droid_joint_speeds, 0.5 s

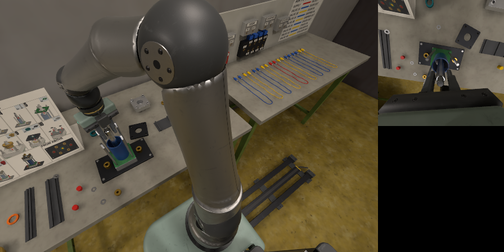R joints 0 13 25 111 -6 58 13, 446 168 203, 0 0 -100, 27 -96 0, 29. Torso joints 533. Base. Camera -3 110 679, 53 -33 -78, -53 -85 0

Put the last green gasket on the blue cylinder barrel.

[0.01, -0.04, 0.00, -0.05, 0.02, 0.08, -0.02, 0.74, 0.000, 0.000, 0.000, 0.000]
